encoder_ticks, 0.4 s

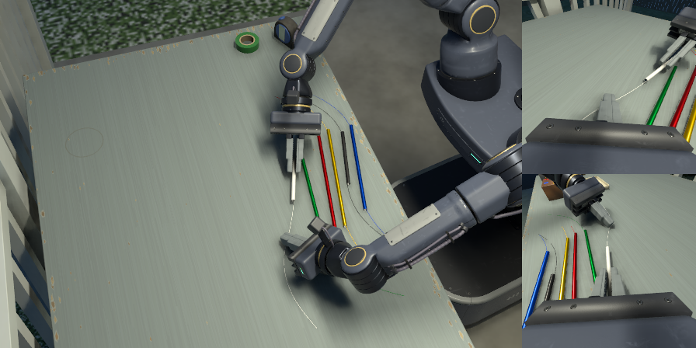R joints 7 46 9 90 50 29 72, 613 -56 28, 40 70 -59, 87 -50 0, 8. L joints 8 65 2 49 42 60 78, 708 96 15, 27 -81 -53, -95 -31 0, 0. Torso joints 394. Camera 1057 714 1196, -25 -54 -80, -90 44 -2
2125,2566,2150,3068,2617,2380,2869,8,2140,2788,2076,2605,2521,2730,2934,0,394

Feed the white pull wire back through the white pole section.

2041,2611,2148,3032,2665,2262,2926,7,2139,2789,2074,2605,2519,2729,2935,4,394
